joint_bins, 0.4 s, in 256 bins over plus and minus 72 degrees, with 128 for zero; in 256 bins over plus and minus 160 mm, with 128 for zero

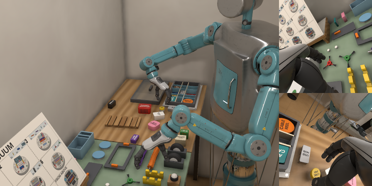R joints 22 63 -32 98 99 -90 -105, 315 -351 857, 0 0 -100, -54 84 0, 52, tips 15 13 124, 24 80 125, 7 80 125. L joints 27 25 -19 107 17 -84 24, 524 239 907, 0 0 -100, -100 0 0, 96, tips 15 12 123, 21 -106 124, 4 -106 125. Torso joints 345. Base. Camera 758 1203 1668, -18 -89 -43, -98 21 -3

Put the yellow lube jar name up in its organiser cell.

130 124 126 124 125 128 128 138 128 128 128 128 128 128 128 128 128 128 128 128 128 128 128 128 255 128 128 128 128 128 128 128 128 128 128 128 128 128
